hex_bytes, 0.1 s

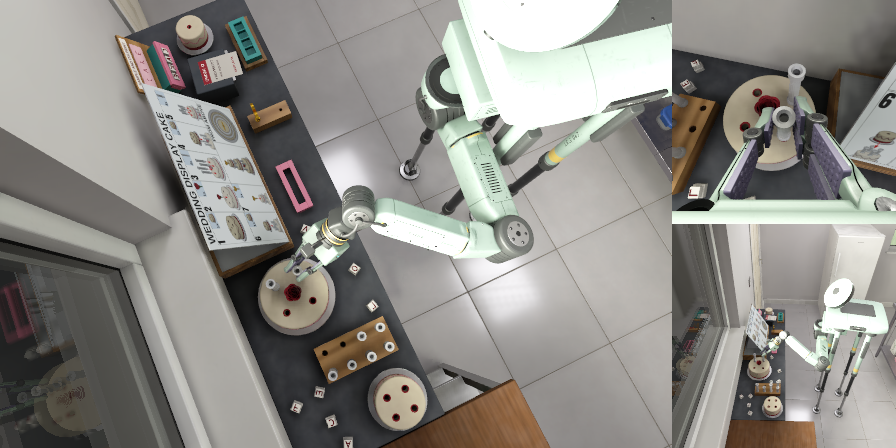R -93 1102 127, -55 71 -44, -62 0 78, 21. Base. Camera 1287, 0 98 21, 100 0 0

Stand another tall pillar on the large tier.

7C0806837800800800E5E800800800
